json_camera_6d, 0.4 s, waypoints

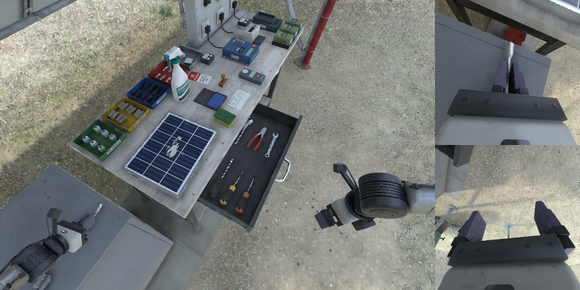R 332 194 556, 0 52 85, 96 -25 16, 94. L -452 262 703, 24 -31 92, 95 26 -16, 10. Base. Camera 1681, 0 -52 -85
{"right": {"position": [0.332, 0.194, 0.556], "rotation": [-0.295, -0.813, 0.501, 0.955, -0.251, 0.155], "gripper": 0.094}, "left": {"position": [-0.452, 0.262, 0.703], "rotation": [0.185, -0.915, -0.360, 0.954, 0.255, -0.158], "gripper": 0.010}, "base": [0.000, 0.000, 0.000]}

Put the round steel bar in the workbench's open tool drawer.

{"right": {"position": [0.332, 0.194, 0.556], "rotation": [-0.295, -0.813, 0.501, 0.955, -0.251, 0.155], "gripper": 0.094}, "left": {"position": [-0.516, 0.235, 0.604], "rotation": [0.011, -0.951, -0.309, 1.000, 0.015, -0.010], "gripper": 0.000}, "base": [0.000, 0.000, 0.000]}
